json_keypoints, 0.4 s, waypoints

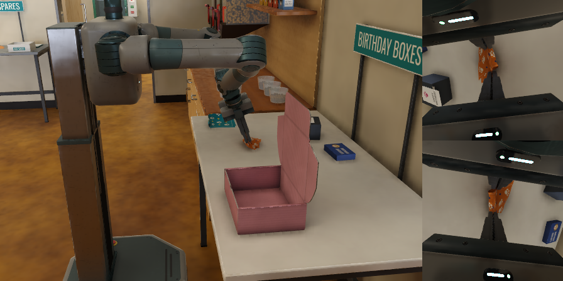R 559 35 849, 33 7 -94, 94 -5 33, 2. L 561 123 848, 33 -10 -94, -94 4 -33, 2. Base. Camera 254 -1580 1474, 9 93 -36, 100 -10 -1
{"right": {"points": [518.4, 26.9, 961.5, 548.0, 35.9, 845.0, 569.0, 34.9, 852.4]}, "left": {"points": [521.4, 135.1, 960.5, 550.4, 123.6, 844.1, 571.3, 122.6, 851.5]}, "base": [0.0, 0.0, 0.000]}

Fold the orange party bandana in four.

{"right": {"points": [458.3, 30.9, 930.5, 507.9, 38.5, 820.9, 527.1, 37.6, 831.7]}, "left": {"points": [460.9, 138.6, 930.2, 509.3, 125.4, 820.6, 529.7, 124.6, 832.2]}, "base": [0.0, -0.1, 0.000]}
